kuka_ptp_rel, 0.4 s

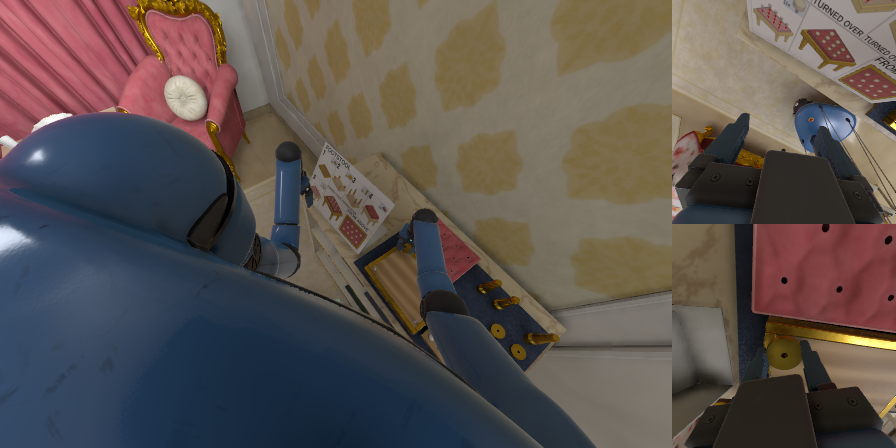R joints -25 31 47 0 -78 27, 553 8 85, 0 0 -100, -4 -100 0, 46. L joints 34 12 102 0 -114 -34, 428 448 230, 0 0 -100, 0 -100 0, 94. Torso joints 832. Base. Camera 84 37 945, 40 27 -87, 57 -82 0

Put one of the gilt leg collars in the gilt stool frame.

R: PTP_REL {A1 -0.02, A2 1.03, A3 -3.70, A4 0.00, A5 2.66, A6 0.00}
R: GRIP(41.9)
